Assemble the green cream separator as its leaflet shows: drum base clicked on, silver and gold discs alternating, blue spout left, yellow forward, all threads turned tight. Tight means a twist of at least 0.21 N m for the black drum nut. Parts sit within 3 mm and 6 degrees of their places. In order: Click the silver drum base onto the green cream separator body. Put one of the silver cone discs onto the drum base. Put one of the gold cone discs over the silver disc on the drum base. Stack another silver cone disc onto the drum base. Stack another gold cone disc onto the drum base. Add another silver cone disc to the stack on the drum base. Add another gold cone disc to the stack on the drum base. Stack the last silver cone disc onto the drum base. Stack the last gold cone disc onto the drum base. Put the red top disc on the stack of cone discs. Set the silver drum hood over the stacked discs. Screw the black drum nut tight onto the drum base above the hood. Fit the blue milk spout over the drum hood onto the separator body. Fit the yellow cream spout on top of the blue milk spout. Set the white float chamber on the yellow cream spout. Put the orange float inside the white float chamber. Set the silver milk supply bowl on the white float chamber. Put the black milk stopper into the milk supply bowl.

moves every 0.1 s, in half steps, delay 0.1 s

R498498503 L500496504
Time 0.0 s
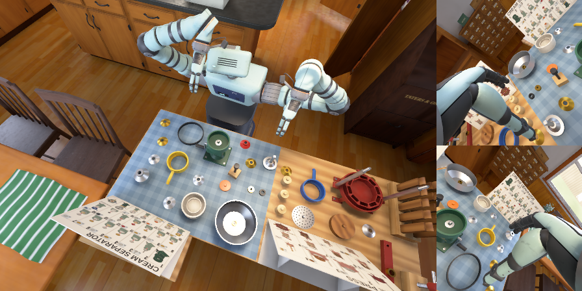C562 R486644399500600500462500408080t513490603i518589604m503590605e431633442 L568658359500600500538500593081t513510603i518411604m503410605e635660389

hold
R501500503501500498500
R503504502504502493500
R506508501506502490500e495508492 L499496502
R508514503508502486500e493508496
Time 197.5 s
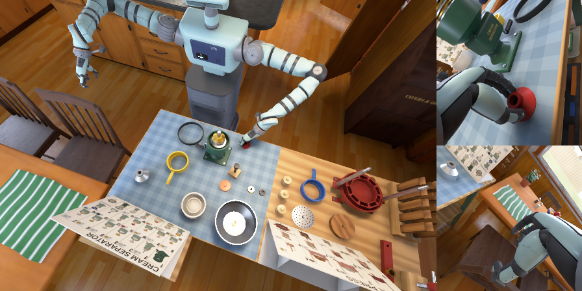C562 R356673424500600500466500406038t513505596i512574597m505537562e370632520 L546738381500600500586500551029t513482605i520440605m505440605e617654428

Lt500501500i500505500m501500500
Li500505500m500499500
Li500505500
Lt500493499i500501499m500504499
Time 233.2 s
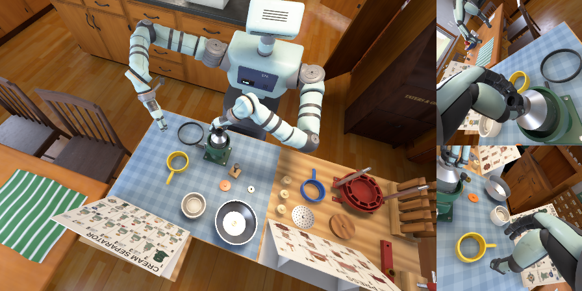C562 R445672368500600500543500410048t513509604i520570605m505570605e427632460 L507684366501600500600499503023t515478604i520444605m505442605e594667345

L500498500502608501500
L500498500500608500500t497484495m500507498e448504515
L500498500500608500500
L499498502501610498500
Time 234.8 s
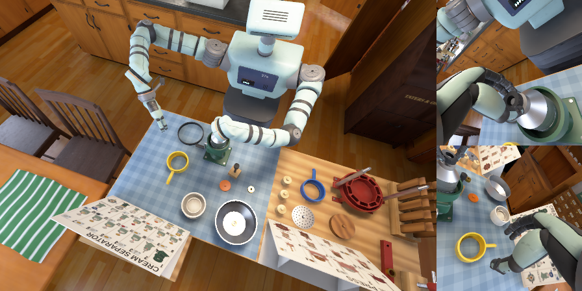C562 R446672367500600500543500410048t513509604i520570605m505570605e427632460 L507684366499600500519501402023t514478604i521443605m505441605e576665351

L497498505498482499500
L500496504501466498500t500501500i500498500m500498500
L502496504501448498500t499501500i500498500m500497500
L502498504500422500500t499502500i500497500m500497500
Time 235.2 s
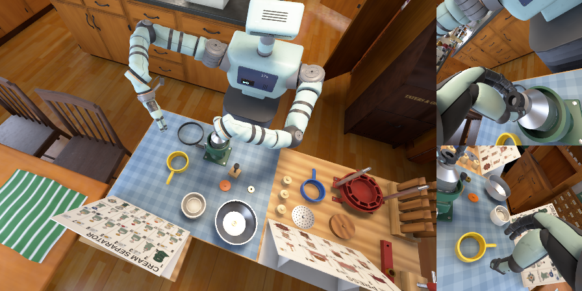C562 R445673367500600500543500410048t513509604i520570605m505570605e427632460 L507684366500600500539500408028t514482605i521442605m505440605e579667350

L502498504500402500500e559528485
L505496503500394500500t500501499
L503496502500392500500e548498488
L501496503499390502500i500499500
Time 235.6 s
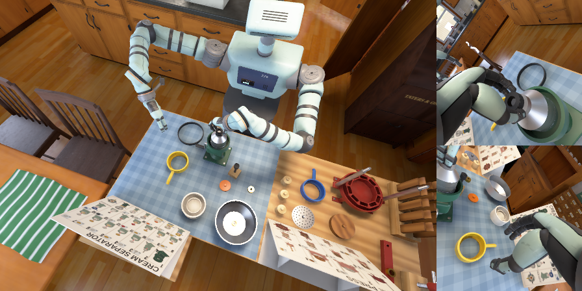C562 R446672367500600500543500410048t513509604i520570605m505570605e427632460 L507684366501600500591499458032t513483604i521439605m505438605e591670347

L501498503499390502500e514458490
L502498501500390500500t500500501i499499500
L500496500502390501500
L500494500502390501500t499500501e453408511
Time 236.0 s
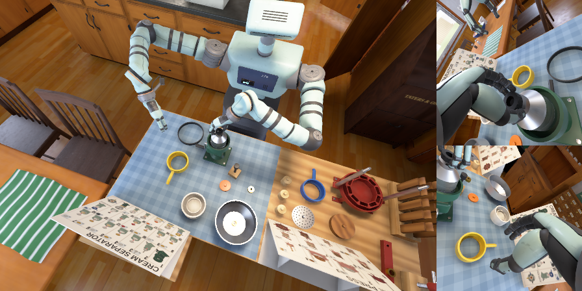C562 R445672367500600500543500410048t513509604i520570605m505570605e427632460 L507684366501600500592499538033t513484604i520438605m505437605e594661345

L502496501500390500500
L502496501500390500500
L502496501499398502500
L502494501497436501500
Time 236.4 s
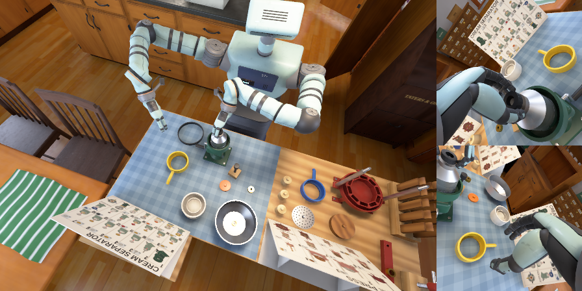C562 R445672368500600500543500410048t513509604i520570605m505570605e427632460 L507684366500600501535499594033t513484605i520438605m505437605e582638350

L503494502500476500500
L504496500
hold
hold
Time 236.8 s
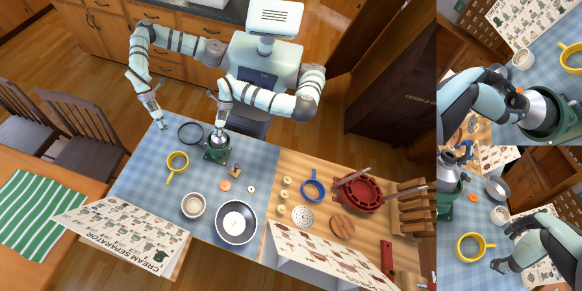C562 R445672367500600500543500410048t513509604i520570605m505570605e427632460 L507684366500600500516500599033t513484605i520438605m505437605e576628355

hold
L502498504497506501500t500494500i500505500m500505500e503518492
L503498502499514502500e507524488
L504498500500524500500t500494500i500505500m500505500
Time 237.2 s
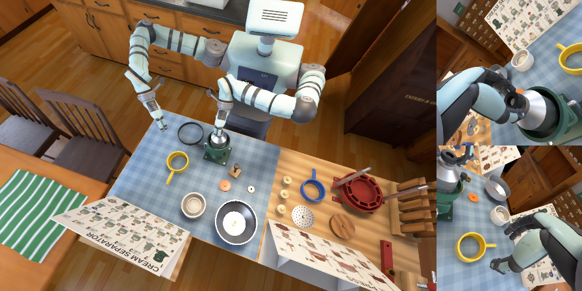C562 R445672368500600500543500410048t513509604i520570605m505570605e427632460 L506684366500600499519501598029t513481605i520440605m505439605e576629355

L504496500500534500500t500499500i500501500m500501500
L503498502500550500500t500493498i500503499m500503499e534566469
L503498502500568500500t500486496i499506499m500506498
L503498502502584501500t500483495i499508498m500508497
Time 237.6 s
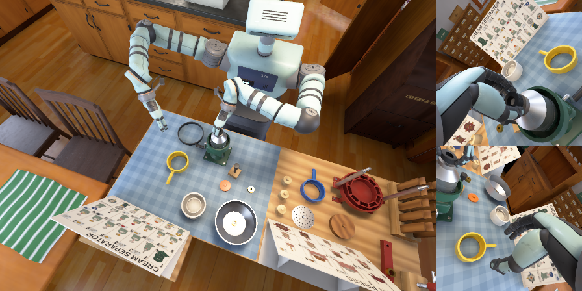C562 R445672368500600500543500410048t513509604i520570605m505570605e427632460 L507684366500600500549500587024t514479605i520442605m505441606e582638350

L504498500502596501500i499507498
L503498499500602500500t500483495i499507498m500509497e547604489
L502498501500602500500
L502498501500602500500t499483495
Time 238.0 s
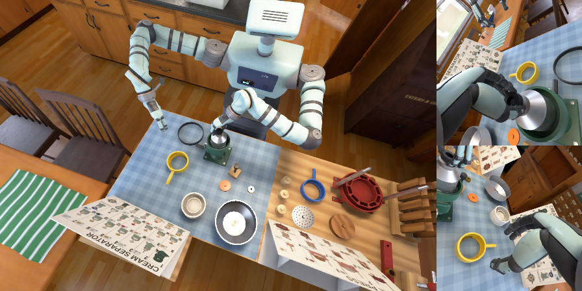C562 R446672367500600500543500410048t513509604i520570605m505570605e427632460 L507684367501600500595499532022t514478605i520444605m506442605e593659345

L503498499499602502500e496554510
L500498500502602501500
L500498500502604501500
L500498500500604500500e448502515
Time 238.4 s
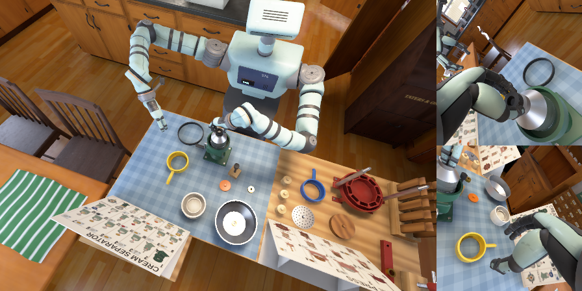C562 R446672368500600500543500410048t513509604i520570605m505570605e427632460 L507684366500600500591500458022t515478605i520444605m506442605e593670346

L499498502500602500500
L499498502501602498500t497483495
L499498502500596500500
L498496503500562500500
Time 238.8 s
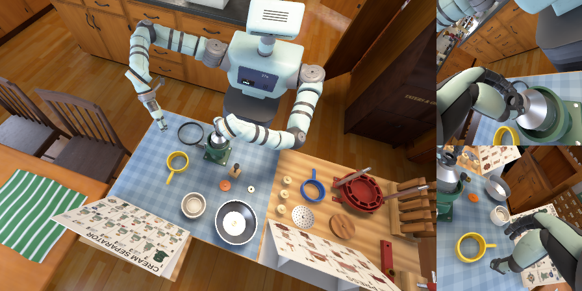C562 R446672367500600500543500410048t513509604i520570605m505570605e427632460 L507684366500600500536500407022t515478605i520444605m506442605e582668349

hold
Lt495483495m499507498
hold
L501498503500500500500
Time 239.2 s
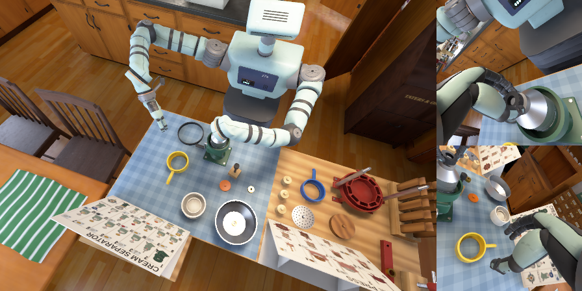C562 R446672367500600500543500410048t513509604i520570605m505570605e427632460 L507684366500600500519500402022t515478605i520444605m505442605e576664351

hold
hold
hold
Lt496486496i500505499m500506498
L497496505499496497500t498494498i500502499m500503499
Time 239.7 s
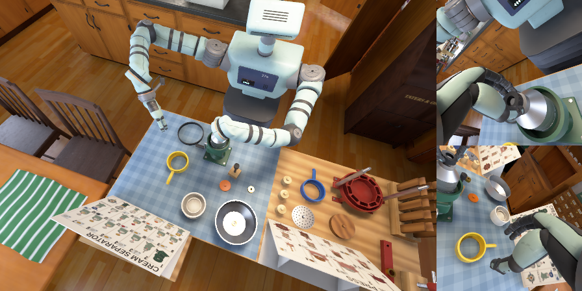C562 R446672367500600500543500410048t513509604i520570605m505570605e427632460 L508684366499600500519500402022t514478605i520444605m505442605e577664351

L497496505499488497500t500501500i500499500m500499500
L498496503500482500500t500501500
L500496504500466500500t500501500i499498500m500498500
L501496506500448500500t499501500i499498500m500497500
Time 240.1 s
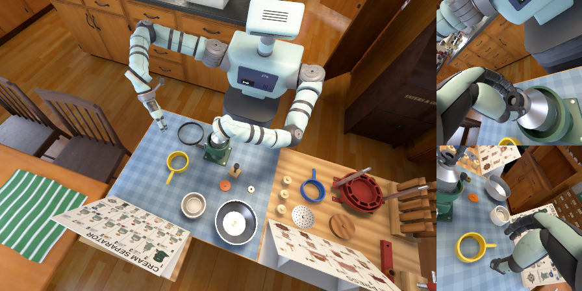C562 R445672367500600500543500410048t513509604i520570605m505570605e427632460 L507684366500600500529500404027t515481605i520442605m505441605e578665350

L502498504500428500500t499502500i500496500m500496500
L503498502500410500500i500497500m500498500
L503496502500402500500i500499500e553514486
L503496502500402500500t501500499
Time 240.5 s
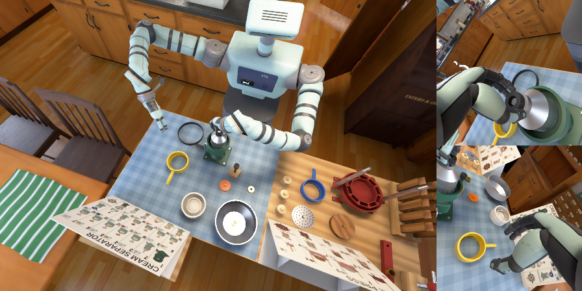C562 R445672367500600500543500410048t513509604i520570605m505570605e427632460 L507684366500600499578499437033t513484605i520439605m505438605e588669347

L502498504500402500500e535484489
L501498503502402501500t499500500i500499500
L502496501502402501500e504454493
L503496499500400500500
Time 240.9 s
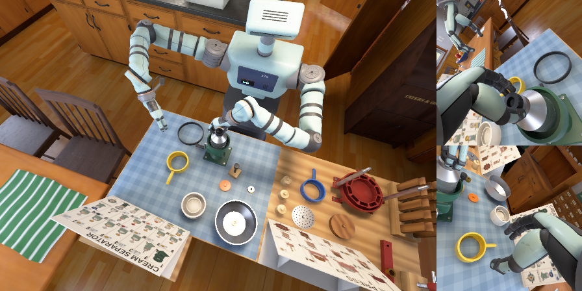C562 R445672368500600500543500410048t513509604i520570605m505570605e427632460 L507684367501600500600499506033t514484604i520439605m505438605e596665345

L502496501500400500500
L501496503499400502500e452416512
L502496501499400502500
L502496501500400500500
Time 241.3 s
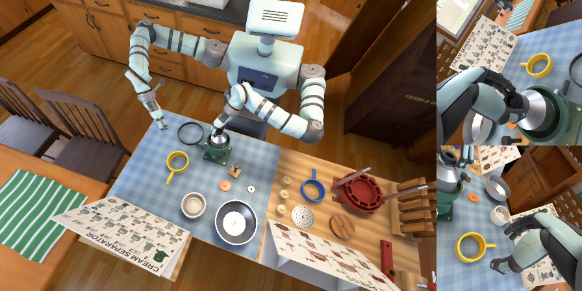C562 R445672367500600500543500410048t513509604i520570605m505570605e427632460 L507685367500600500569500573033t513484605i520438605m505438605e589648346

L502496501500400500500
L502494501500408500500
L502494501499442502500
hold
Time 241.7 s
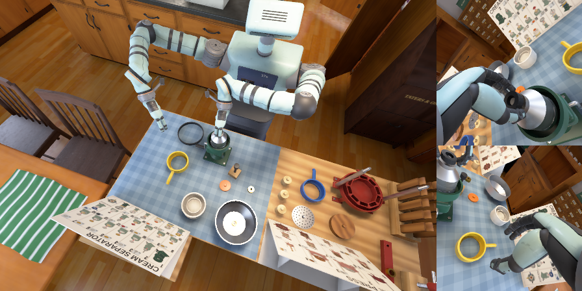C562 R445672368500600500543500410048t513509604i520570605m505570605e427632460 L506684366500600500506500600033t513484605i520438605m505438605e575626357

hold
hold
L503498502500500500500
hold
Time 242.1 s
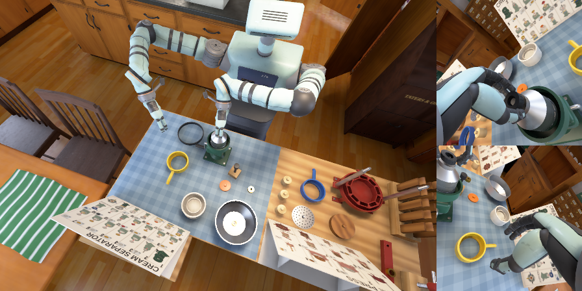C562 R446672367500600500543500410048t513509604i520570605m505570605e427632460 L507684366500600500503500600033t513484605i520438605m505438605e573624359

L501496503500504500500t500494500i500504500m500505500
L503496502500508500500e506518487
L504496500500518500500i500504500m500505500
L503496499500528500500t500500499m500500499
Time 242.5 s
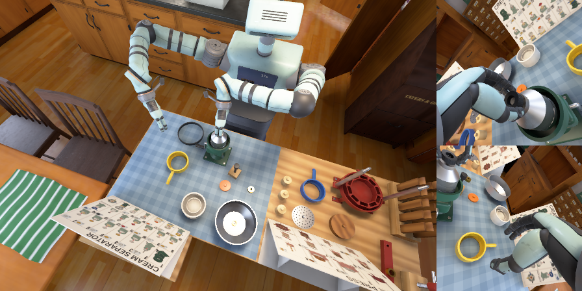C562 R445673368500600500543500410048t513509604i520570605m505570605e427632460 L507684366500600500507500600027t513480605i520441605m505440606e574625358

L504498500500542500500t500493498m500503498
L503498502500560500500t500486496i500504499m500506498
L503498502502578501500t500482495i499506498m500508497
L503498502502594501500m500508498e564618458
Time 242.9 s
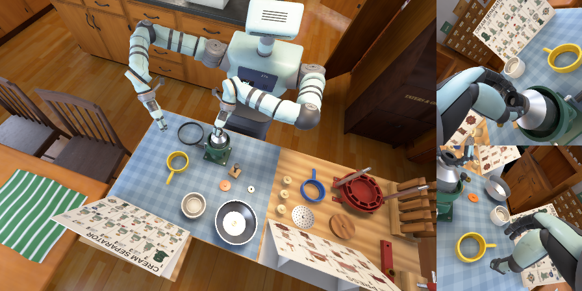C562 R445672368500600500543500410048t513509604i520570605m505570605e427632460 L507684366501600500544500590025t514479604i520442605m505441605e580634351

L502498501500604500500i499506499
L502498501500608500500
L502498501500610500500
L502498501500610500500e518576504
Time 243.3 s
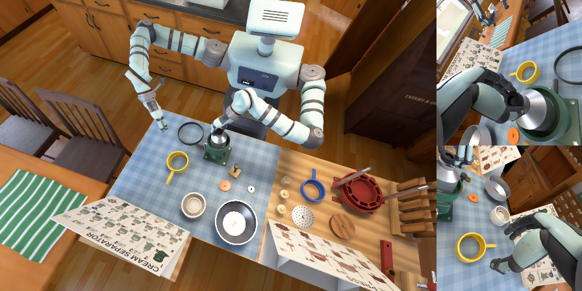C562 R446672367500600500543500410048t513509604i520570605m505570605e427632460 L507684366501600500594499533024t513479604i520442605m505441605e593657345

L502498501502608501500
L501498503502608501500
L501498503500610500500e455518512
L501498503500610500500
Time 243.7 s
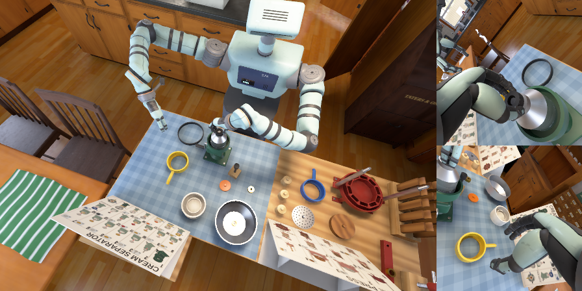C562 R445672367500600500543500410048t513509604i520570605m505570605e427632460 L507684366500600500589500454024t514479604i520442605m505442605e594669346

L501498503500610500500
L501498503500610500500
L501496506500586500500
L501496506498542499500t498484496i499507498
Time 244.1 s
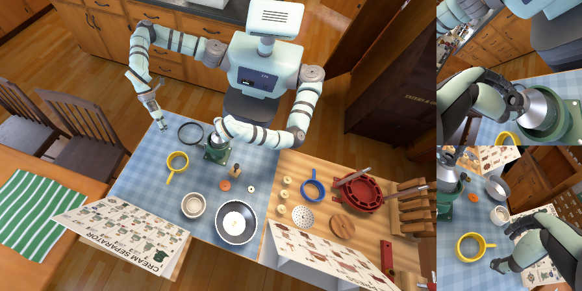C562 R445672367500600500543500410048t513509604i520570605m505570605e427632460 L507685366499600501529501404024t515479604i520442605m505442605e581666349

hold
hold
hold
L500496504501498498500t499492498i500503499m500503499
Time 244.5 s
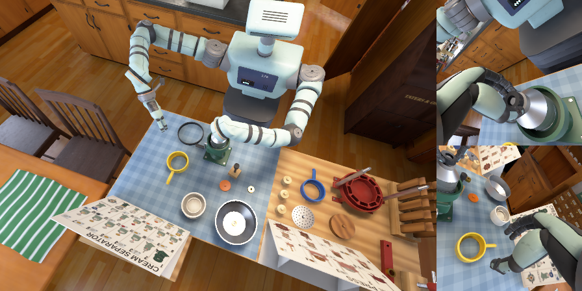C562 R446672367500600500543500410048t513509604i520570605m505570605e427632460 L507685366499600500519500402024t514479604i520442605m505442605e577663351

L500496504499496497500t501500500i500499500m500500501
L501496506498490499500t500501500m500499500
L501496506500482500500t500501500i500498500m500498500
L502496504500468500500t500501499i500497500m500497499e518520497
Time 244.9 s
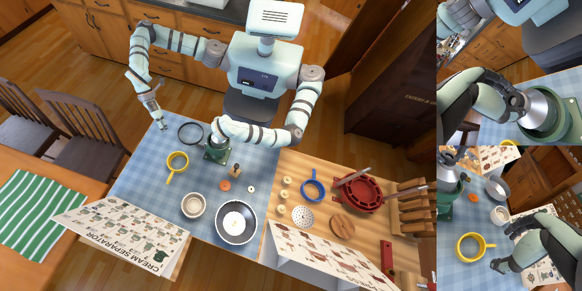C562 R445672367500600500543500410048t513509604i520570605m505570605e427632460 L507684366500600500524500403028t514482605i520441605m505441605e577664350

L503498502500450500500i500498500m500497500
L505498503500428500500
L505498503500410500500t500499500
L503496502500402500500
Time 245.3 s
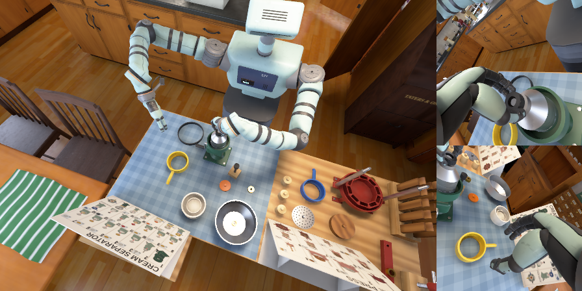C562 R445672368500600500543500410048t513509604i520570605m505570605e427632460 L507684366500600500564499423031t514483604i520439605m505438605e585668348

L502496501500402500500t500501500e543498487
L501496503500402500500
L501498503500402500500e518468490
L502496501499402502500t499500500i500499500
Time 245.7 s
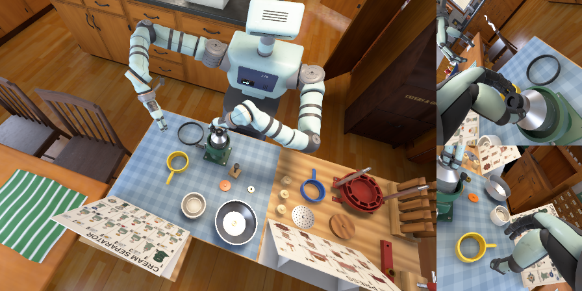C562 R445672367500600500543500410048t513509604i520570605m505570605e427632460 L507684367501600500599499488032t514483604i520439605m505438605e595667345

L502498501499400502500
L502496501500400500500e466428505
L501496503500400500500
L502496501499400502500
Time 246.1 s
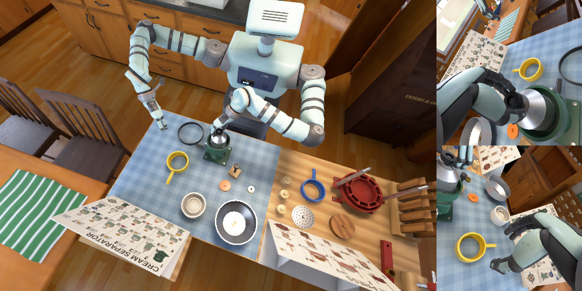C562 R445672367500600500543500410048t513509604i520570605m505570605e427632460 L507685366501600500581499559032t513483604i520438605m505438605e592653345

L502496501499400502500
L502496501500400500500
L502494501500406500500
L502494501499442502500
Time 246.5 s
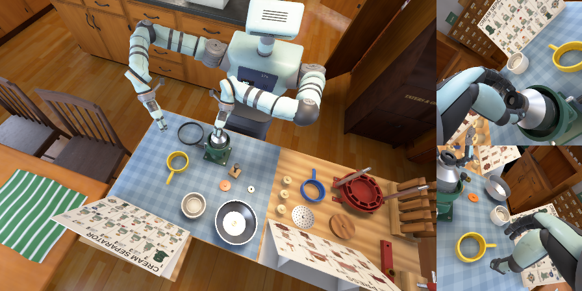C562 R445672367500600500543500410048t513509604i520570605m505570605e427632460 L507685366501600500519500598033t513483604i520438605m505438605e578631353

L503494502499480502500e486494510
hold
hold
L502498501
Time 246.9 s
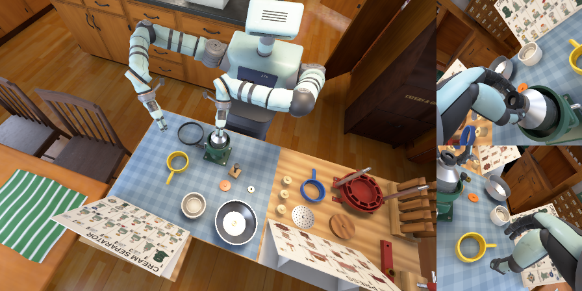C562 R445672367500600500543500410048t513509604i520570605m505570605e427632460 L507684366500600500502500600033t513483604i520438605m505438605e573624358

hold
L501498503500504500500t499496500i500504500m501505500
L503496502500510500500
L504496500502518501500m500505500
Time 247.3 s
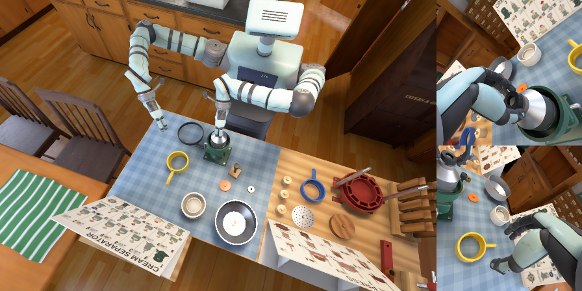C562 R445672368500600500543500410048t513509604i520570605m505570605e427632460 L507684366501600499505500600029t513482604i520440605m505440605e573625358

L503498502502528501500t500497500i500499500m500500499
L503498502500542500500t500501500i500499500m500502499
L503498502500560500500t500495499i500503499m500504498
L503498502502578501500t500489498i499507499m500508498
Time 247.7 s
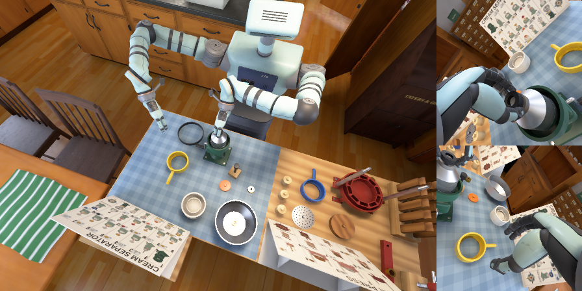C562 R445672368500600500543500410048t513509604i520570605m505570605e427632460 L507684366501600500531500595027t513480604i520440605m505441605e578630354

L503498502502594501500t501485496i499508498m500509497e564616458
L503498502500604500500t500488497i499505499m500508498
L503498502499608502500t500486497i500505499m500508498
L503498502499608502500t500486496
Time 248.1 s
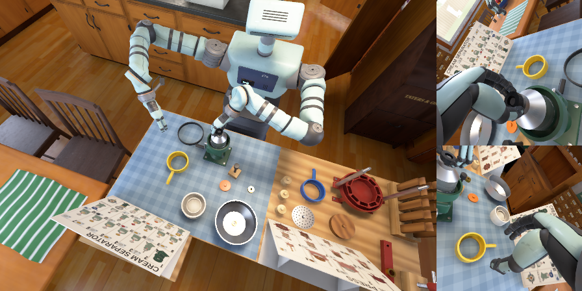C562 R445672367500600500543500410048t513509604i520570605m505570605e427632460 L507684366501600500586499551024t513479604i520443605m505442605e591651345

L502498501500608500500e520576503
L502498501500608500500i499505499
L502498501502610501500
L502498501502610501500e457520513
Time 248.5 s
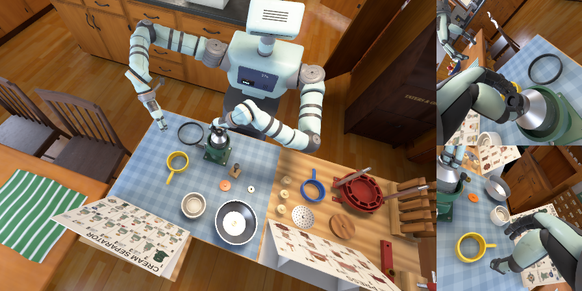C562 R445672367500600500543500410048t513509604i520570605m505570605e427632460 L507685366501600500596499473024t513479604i520443605m506442605e595667345

L502498501500610500500
L501498503500610500500
L501498503500610500500
L501498503497584501500
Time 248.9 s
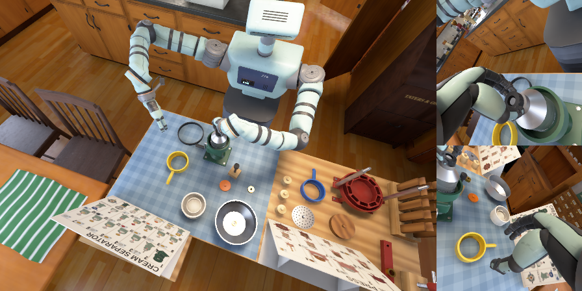C562 R445672367500600500543500410048t513509604i520570605m505570605e427632460 L507685366500600501545501411024t514479604i520443605m506442605e585668348

L500498504497542501500
Lt497486496
hold
hold
